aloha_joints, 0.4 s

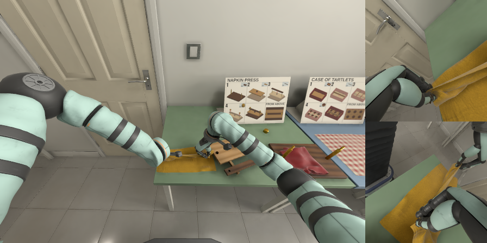R joints 52 31 -35 96 104 -120 4, 471 -109 71, 1 -35 -94, -3 94 -35, 0, tips 12 30 105, 20 40 105, 5 43 106. L joints 110 39 -120 117 74 -80 159, 468 106 68, 0 0 -100, -94 -33 0, 0, tips 14 -35 105, 21 -42 106, 6 -37 105. Torso joints 239. Base. Head 0 34. Camera 150 -1 571, 74 0 -67, 0 -100 0
[1.924, 0.673, -2.098, 2.037, 1.300, -1.392, 2.770, 0.00, 0.014, -0.035, 0.105, 0.021, -0.042, 0.106, 0.006, -0.037, 0.105, 0.911, 0.540, -0.616, 1.676, 1.823, -2.096, 0.066, 0.00, 0.012, 0.030, 0.105, 0.020, 0.040, 0.105, 0.005, 0.043, 0.106, 0.239, 0.000, 0.000, 0.000, 0.001, 0.599]

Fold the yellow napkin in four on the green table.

[1.802, 0.620, -2.083, 2.060, 1.255, -1.516, 2.934, 0.00, 0.014, -0.054, 0.097, 0.017, -0.032, 0.101, 0.004, -0.030, 0.100, 0.772, 0.520, -0.623, 1.755, 1.703, -2.064, 0.043, 0.00, 0.013, 0.042, 0.102, 0.019, 0.036, 0.103, 0.005, 0.038, 0.104, 0.239, 0.000, 0.000, 0.000, 0.001, 0.596]
